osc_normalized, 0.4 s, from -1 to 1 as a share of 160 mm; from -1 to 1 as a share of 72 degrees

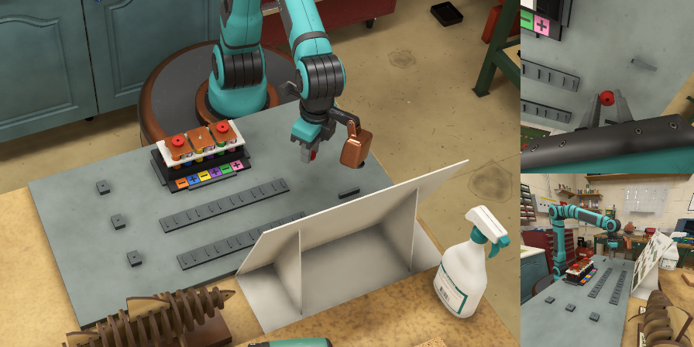R 686 -6 80, 0 0 -100, -68 74 0, 25. Base. Camera 1774 -478 1411, -61 20 -77, 26 96 5

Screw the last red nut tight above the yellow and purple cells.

[-0.162, -0.450, 0.198, -0.001, -0.001, 0.550, 1.00, 0.000, 0.000, 0.000]
